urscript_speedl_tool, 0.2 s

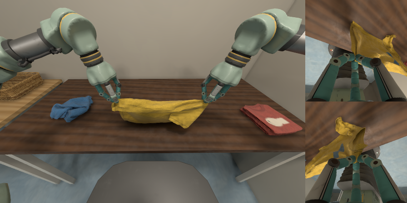R 221 263 325, -24 97 0, 48 12 -87, 1, tips 0 -9 145, 8 5 147, -7 4 146. L -149 262 326, 23 97 0, 49 -11 87, 2, tips 0 6 147, 8 -7 147, -6 -8 145. Base. Head 0 40. Camera 1291, 0 65 76, 100 0 0

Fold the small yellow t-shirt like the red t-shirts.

speedl(in_tool([-0.047, 0.031, -0.134, 0.08, -0.13, 0.00]), a=5) # right
rq_move(181) # right
set_thumb([0.000, 0.000, 0.000]) # right
set_index([0.000, 0.000, 0.000]) # right
set_middle([0.000, 0.000, 0.000]) # right
speedl(in_tool([-0.052, -0.030, -0.133, -0.10, -0.16, 0.00]), a=5) # left
rq_move(176) # left
set_thumb([0.000, 0.000, 0.000]) # left
set_index([0.000, 0.000, 0.000]) # left
set_middle([0.000, 0.000, 0.000]) # left
set_base([0.000, 0.000, 0.00])
set_head([0.00, 0.00])
